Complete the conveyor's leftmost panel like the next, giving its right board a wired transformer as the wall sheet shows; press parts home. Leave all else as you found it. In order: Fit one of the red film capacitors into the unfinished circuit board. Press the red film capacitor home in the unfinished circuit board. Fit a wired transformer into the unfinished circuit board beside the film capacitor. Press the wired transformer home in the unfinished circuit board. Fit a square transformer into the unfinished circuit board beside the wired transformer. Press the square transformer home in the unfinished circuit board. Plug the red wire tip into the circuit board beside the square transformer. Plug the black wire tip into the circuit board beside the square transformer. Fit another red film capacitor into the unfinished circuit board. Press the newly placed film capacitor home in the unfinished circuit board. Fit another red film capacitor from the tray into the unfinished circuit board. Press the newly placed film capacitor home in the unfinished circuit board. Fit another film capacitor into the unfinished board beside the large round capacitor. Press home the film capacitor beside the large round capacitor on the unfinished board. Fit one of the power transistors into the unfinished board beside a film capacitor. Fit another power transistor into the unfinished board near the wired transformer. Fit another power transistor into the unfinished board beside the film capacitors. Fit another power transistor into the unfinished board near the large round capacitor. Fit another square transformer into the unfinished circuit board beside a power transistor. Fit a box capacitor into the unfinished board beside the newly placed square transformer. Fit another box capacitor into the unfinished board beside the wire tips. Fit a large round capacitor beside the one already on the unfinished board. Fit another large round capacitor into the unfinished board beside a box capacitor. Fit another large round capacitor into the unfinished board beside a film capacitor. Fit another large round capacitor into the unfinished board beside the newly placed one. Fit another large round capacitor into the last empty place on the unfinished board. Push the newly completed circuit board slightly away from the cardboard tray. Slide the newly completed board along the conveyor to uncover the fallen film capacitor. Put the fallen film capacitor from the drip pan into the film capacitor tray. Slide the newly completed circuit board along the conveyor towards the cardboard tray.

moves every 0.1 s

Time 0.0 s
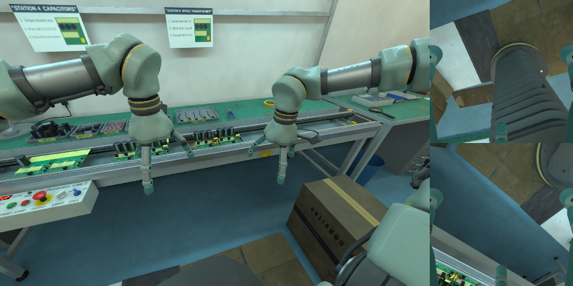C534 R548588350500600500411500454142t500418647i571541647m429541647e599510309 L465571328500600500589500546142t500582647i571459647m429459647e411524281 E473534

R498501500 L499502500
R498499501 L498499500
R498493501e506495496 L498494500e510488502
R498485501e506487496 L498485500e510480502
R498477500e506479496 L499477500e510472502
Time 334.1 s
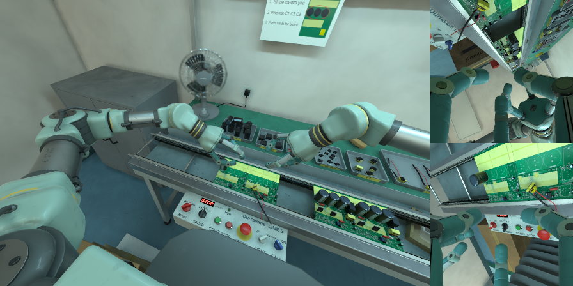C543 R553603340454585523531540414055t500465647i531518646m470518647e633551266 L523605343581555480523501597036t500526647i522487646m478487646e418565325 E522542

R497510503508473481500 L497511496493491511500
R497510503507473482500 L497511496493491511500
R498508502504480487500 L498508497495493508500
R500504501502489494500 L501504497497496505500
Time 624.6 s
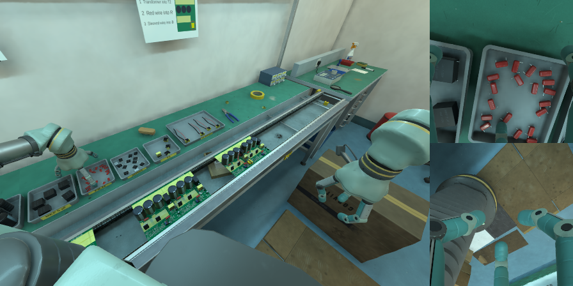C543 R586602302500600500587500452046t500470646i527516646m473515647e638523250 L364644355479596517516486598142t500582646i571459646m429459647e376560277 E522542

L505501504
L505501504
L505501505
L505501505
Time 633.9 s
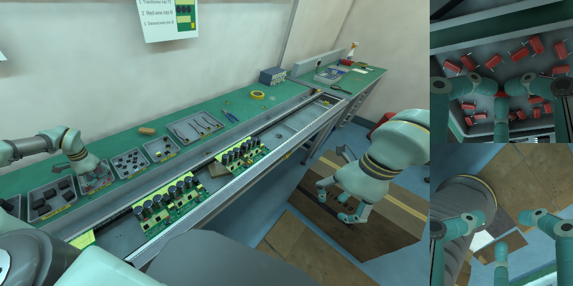C543 R586602302500600500587500452046t500470646i527516646m473515647e638523250 L376653352500600500415500552011t500513632i512493632m488493632e380559287 E522542

R498494505502490504500 L505492495
R497492506503486505500 L505484496
R497492506503485506500 L505479497498500499500
R497492506503485506500 L507475497
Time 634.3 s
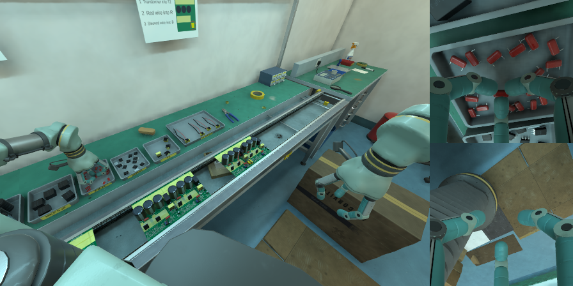C543 R584599303494600503594507465046t500470646i527516646m473515647e639523248 L376648352500600500415500553011t500513632i512493632m488493632e379559285 E522542

R497492506503486506500 L510474496
R497492506503486505500 L524472494499500500500
R497493506504486505500 L539470492
R496492506504486505500 L550470491499501499500
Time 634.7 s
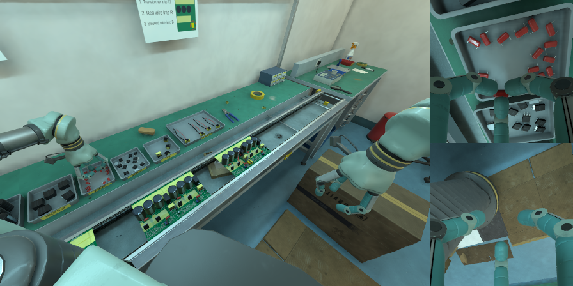C543 R581596305487599506598514484046t500470646i527516646m473515647e641524246 L382638351500600500415499552011t500513632i512493632m488493632e377558281 E522542

R497492506504486505500 L555472490499502498500
R497492506504486505500 L558476491498505496500
R497493506505486505500 L559479490497507494500
R496493506505486505500 L560481490496509493500
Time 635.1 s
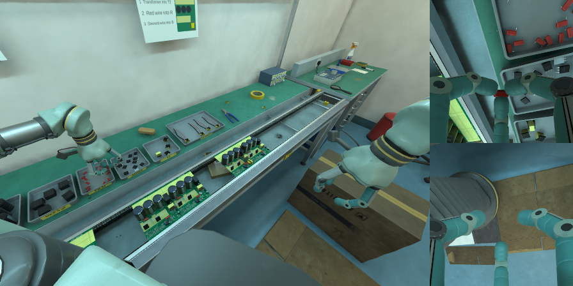C543 R579592307479597508598521502046t500470646i527516646m473515647e642525245 L402628347503600499418503556011t500513632i512493632m488493632e377557283 E522542

R496492506506486504500 L560481490497510492500
R497492506506486504500 L561481491497510492500
R497492506506486504500 L560481490497510492500
R497492506506486504500 L560481491498510492500
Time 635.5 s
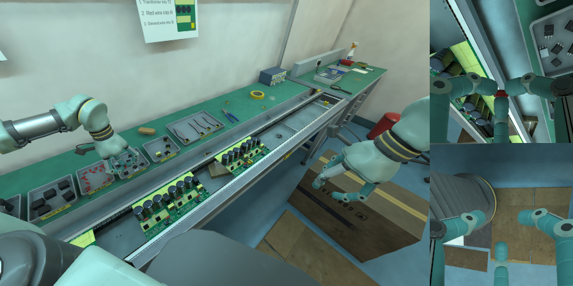C543 R576589308473595511594525522046t500470646i527516646m473515647e643527244 L423621343513599495426513566011t500513632i512493632m488493632e380556289 E522542

R497492506506487504500 L560481491498510491500
R497492506507487504500 L561481491498510491500
R497492506507487504500 L561482490498509491500
R496492506507486504500e486492523 L560482490499509492500e509494514
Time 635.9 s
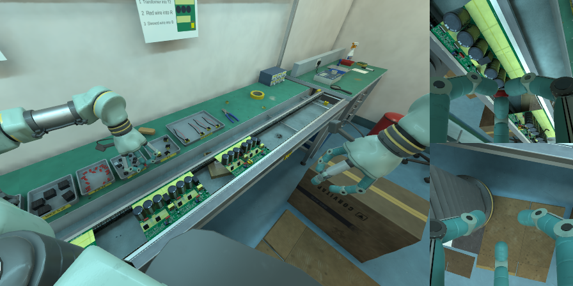C543 R573585310466593514588526540046t500470646i527516646m473515647e643528243 L445613340523597491437521574011t500513632i512493632m488493632e385554298 E522542

R496493506507486504500e485490523 L560482490499509491500e509492515
R496493506508487504500 L560481491499510491500
R497492506508487504500 L560482491499510491500
R497492506508487504500 L560482491500509491500
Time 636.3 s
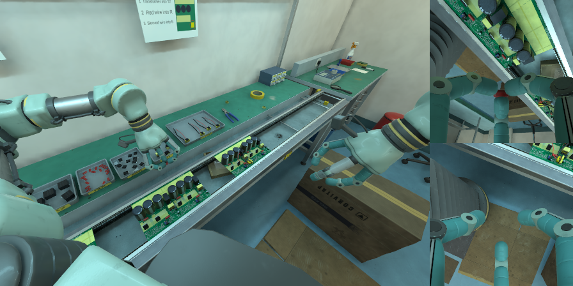C543 R571582312459590517578525557046t500470646i527516646m473515647e644529242 L466605336532594487449528581011t500513632i512493632m488493632e393550309 E522542

R497492507508487503500 L560482491500509491500
R497493506508488503500 L560482490500509491500
R496492506509488503500 L560482491501509491500
R497493506509488503500 L560482491501508491500e513497511
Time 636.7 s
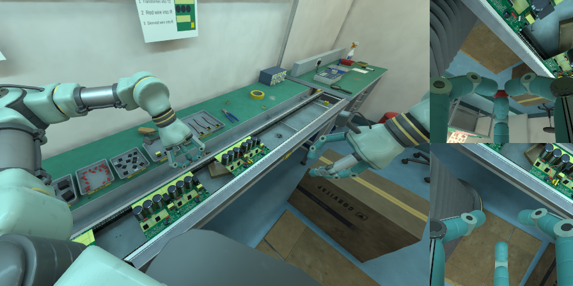C543 R568578313453586519568522570046t500470646i527516646m473515647e644531242 L485599333539591484461532586011t500513632i512493632m488493632e405547319 E522542

R497492506509488503500 L559483491501508490500
R497493506509488503500 L559482491501508490500
R496492506510488503500 L559482491501508490500
R496493506510488503500 L560482491502508491500t500498498m504501499
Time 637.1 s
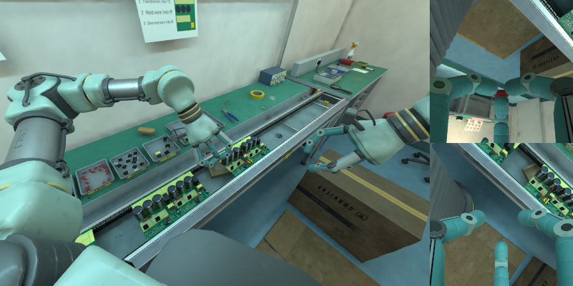C543 R566575315446582521554514583046t500470646i527516646m473515647e645533242 L509590329549585481476535591011t500513632i512493632m488493632e419544329 E522542

R496492506510488503500 L559483490502508491500
R496494506510489503500 L559483490502508490500
R495495506510489503500 L559484490502508490500e515502506
R492502507508492502500 L558490490502507491500e516505506
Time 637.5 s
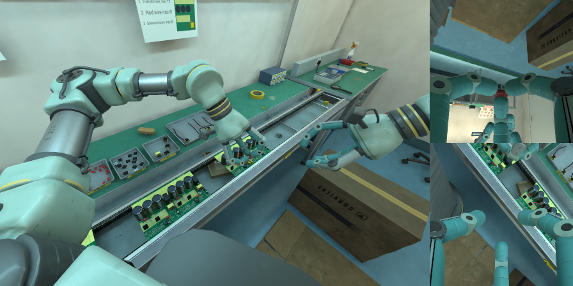C543 R563572317441577523543505590046t500470646i527516646m473515647e645536243 L528584325556580478488535593011t500513632i512493632m488493633e435543335 E522542

R489510507505495501500 L555499489502505493500e514508505
R489513507 L543511490501503495500
R492513505 L529519491
R496508503 L515515495
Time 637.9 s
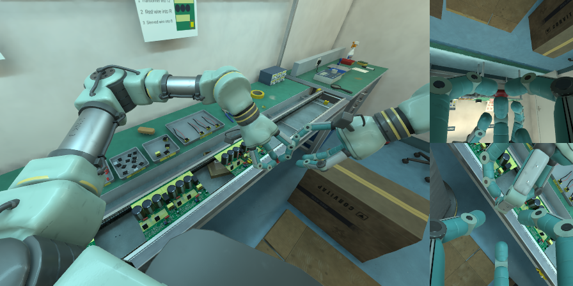C543 R558574319439575524537500593046t500470646i527516646m473515647e644538246 L547585321561575476497533594011t500513632i512493632m488493633e449544338 E522542

L507508497
hold
hold
hold
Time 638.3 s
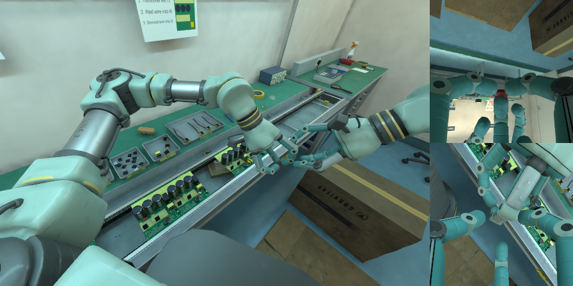C543 R557575320439575524537500593046t500470646i527516646m473515647e644538247 L548586320561575476497533594011t500513632i512493632m488493633e450546339 E522542

B499500501
Lm504502497 B493499509
B482496523
B469493540
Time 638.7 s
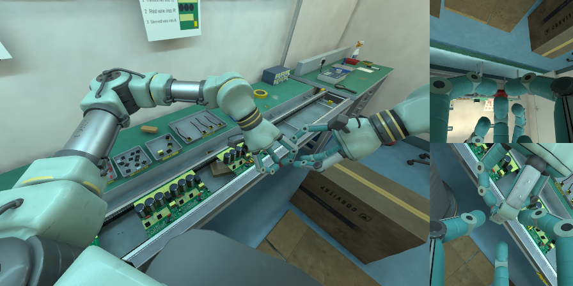C543 R557576319438575524537501593046t500470646i527516646m473515647e642538246 L548587320561575475497533594011t500513632i512493632m489493632e448546337 E522542

R498499496 B457489555
B446483570
B439478578
B440480577
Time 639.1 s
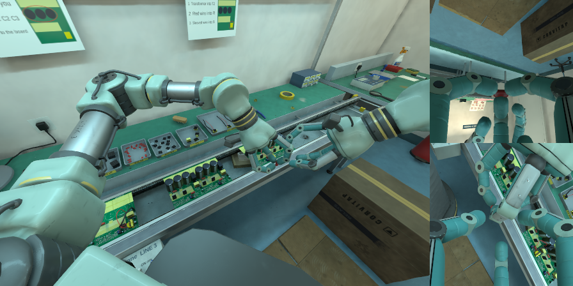C542 R554576321439575524537500593046t500470646i527516646m473515647e638538252 L545587322561575476497533594011t500513632i512493632m489493632e440547335 E522542

B447486570
R507506511499500501500 B456491561
R508507513 B466493548
B478496533
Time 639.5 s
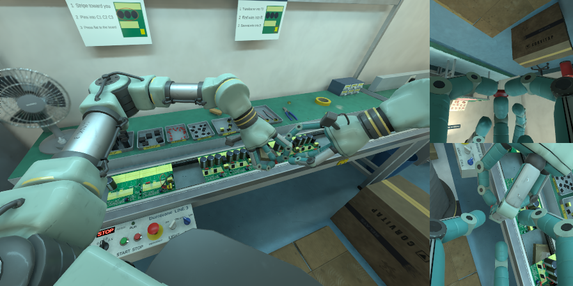C541 R556576326439575525537500593046t500470646i527516646m473515647e641540259 L547587327562575476497533594011t500513632i512493632m489493632e448549346 E522542

B490498517
B498502509
B500507513
B499514526
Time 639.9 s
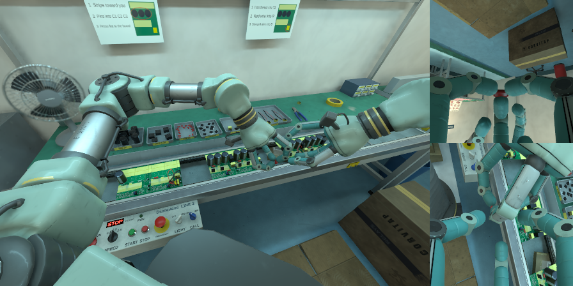C542 R555576325438575524537501593046t500470646i527516646m473515647e638539257 L546587326561575476497533594011t500513632i512493632m489493632e445549344 E522542

R498500501 B497521540
B496526552
B495531560
B494535568
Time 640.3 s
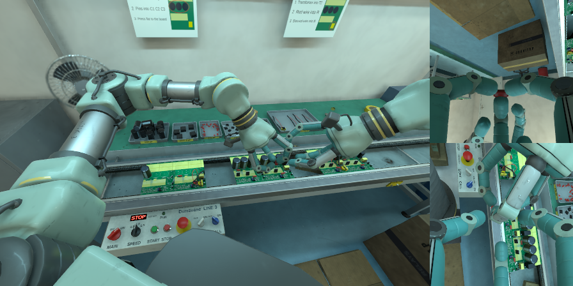C543 R556576320439576523537501593046t500470646i527516646m473515647e644537245 L547587321562574475497535594011t500513632i512493632m489493632e449546335 E522542

B493537574
Lt500498499i495501497 B492538578
B491539579
B492539578
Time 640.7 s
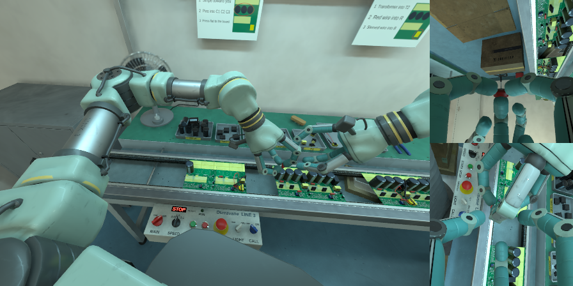C543 R558574318438575525537500593046t500470646i527516646m473515647e644538244 L549586318561575476497532595011t500513632i512493632m489493632e451544338 E522542

B493537574
B495534567
B495529558
B496524548
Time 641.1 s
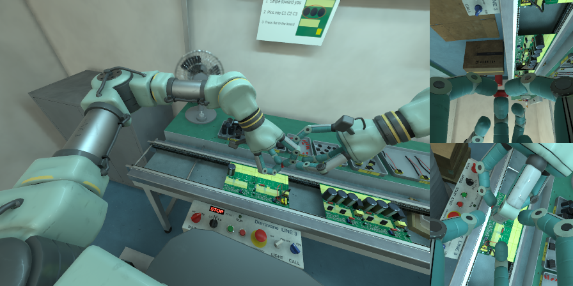C543 R559575317439575524537501593046t500470646i527516646m473515647e647538242 L550586318562575475497533594011t500513632i512493632m488493632e454544336 E522542

B497518537
B498512524
B499505511
hold
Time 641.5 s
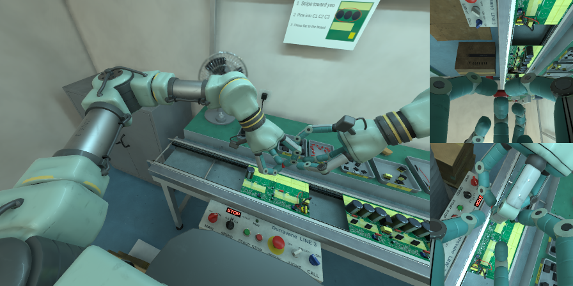C543 R559575318439575524537500593046t500470646i527516646m473515647e647538243 L550586318562575476497533594011t500513632i512493632m488493632e454544337 E522542

hold
hold
hold
hold
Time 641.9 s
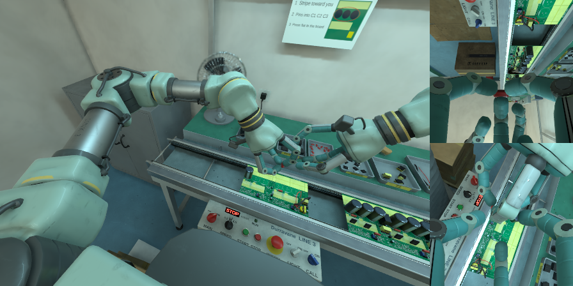C543 R558575318438575524537500593046t500470646i527516646m473515647e645538243 L549586319561575476497533594011t500513632i512493632m488493632e451544337 E522542

hold
hold
hold
R506517506 L506517505
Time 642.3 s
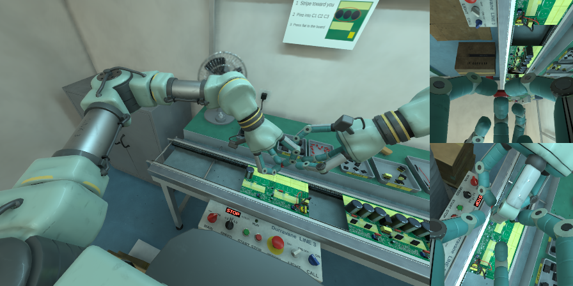C543 R558575318438575524537500593046t500470646i527516646m473515647e645538243 L549586319561575476497533594011t500513632i512493632m488493632e452544337 E522542

R509533514 L510533514
R512545522 L512546521
R514546525 L513547524
R514546524 L513547523
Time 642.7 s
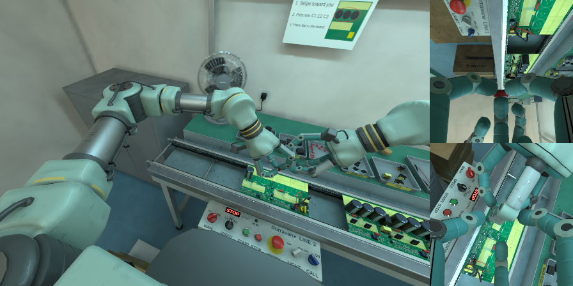C543 R561588325438575524537501593046t500470646i527516646m473515647e644545248 L553599326561575475497533594011t500513632i512493632m488493632e454553338 E522542

R514546522 L513546522
R513546522 L513546521
R514546523 L513546522
R514546523 L513546523
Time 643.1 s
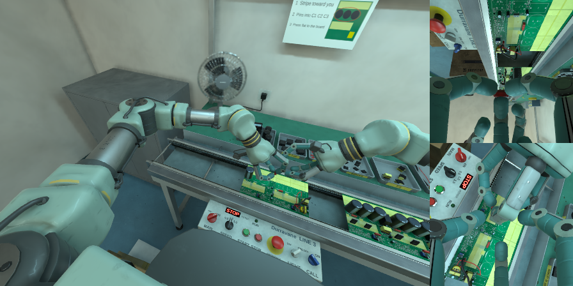C543 R566605333438575524537501593046t500470646i527516646m473515647e642556253 L557616334561575475497533594011t500513632i512493632m488493632e459564338 E522542

R514546523e473518539 L513546523
R513546523e471519539 L513546522
R513544523e470518538 L512545520
R511537519 L511538517
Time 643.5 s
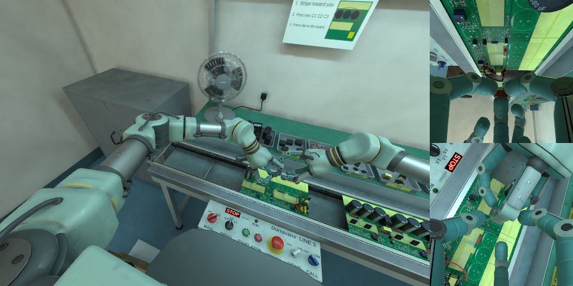C543 R570622342438575524537501593046t500470646i527516646m473515647e637565259 L561633343561575475497533594011t500513632i512493632m488493632e466575336 E522542

R509529514 L508529513
R505516507 L505515507
R503507502
hold
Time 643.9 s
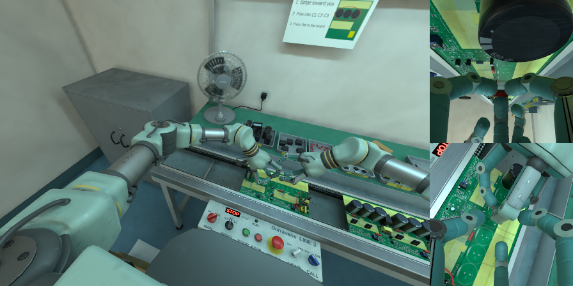C543 R572629346439575524537500593046t500470646i527516646m473515647e634569262 L563640347561575475497533594011t500513632i512493632m488493632e469579334 E522542

R501501499 L501501497
hold
hold
hold
R501502500 L501501497
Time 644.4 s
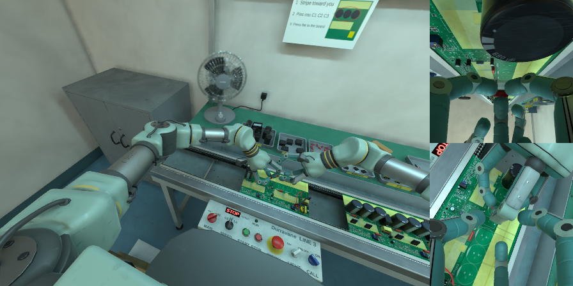C543 R572629346439575524537500593046t500470646i527516646m473515647e634569262 L563640347561575476497533594011t500513632i512493632m488493632e470579334 E522542

R500502500 L501501496t500499499i494501496m504502498
hold
hold
hold
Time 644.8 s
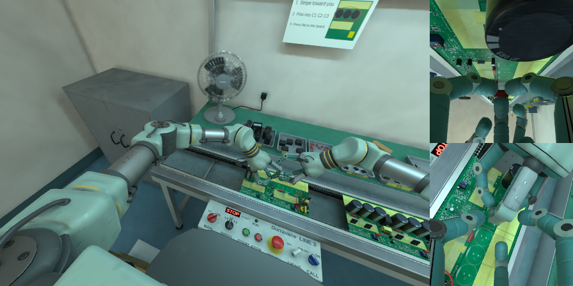C543 R572629346439575524537500593046t500470646i527516646m473515647e634570263 L563640347561575476497533594011t500513632i512493632m488493632e470579334 E522542

R497511501502498506500e481517517
R496514502503497509500e478539512
R498514501e478538511
hold
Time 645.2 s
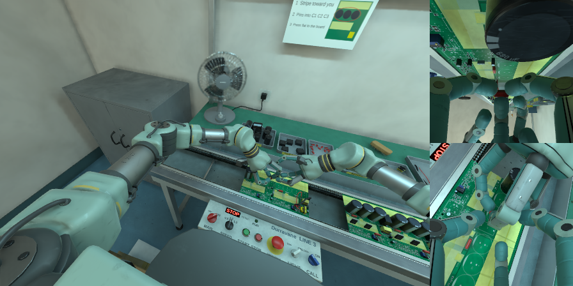C543 R570633347433570524536502593046t500470646i527516646m473515647e632581261 L563641347561575476497533594011t500513632i512493632m488493632e470579334 E522542

hold
R501501499
hold
R502501499501499500500t500502500i498498500m503498500
Rt500504500i496498500m504498500
